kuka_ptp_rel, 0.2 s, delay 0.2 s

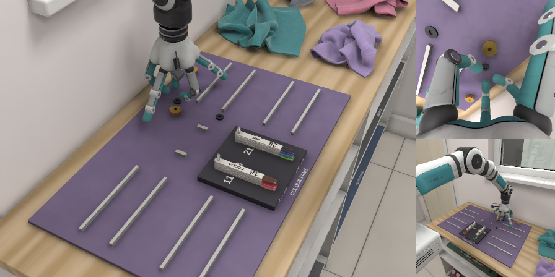R joints 10 71 59 0 50 12, 728 -122 30, -1 0 -100, 92 -39 -1, 28, tips 0 -22 132, 113 -37 129, 13 18 133, -13 18 132, -113 -37 129. Torso joints 753. Base. Camera 301 686 713, 30 -68 -67, -92 -40 1

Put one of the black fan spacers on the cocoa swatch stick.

PTP_REL {A1 -0.01, A2 0.10, A3 -0.07, A4 0.00, A5 -0.03, A6 0.01}
GRIP(27.9)
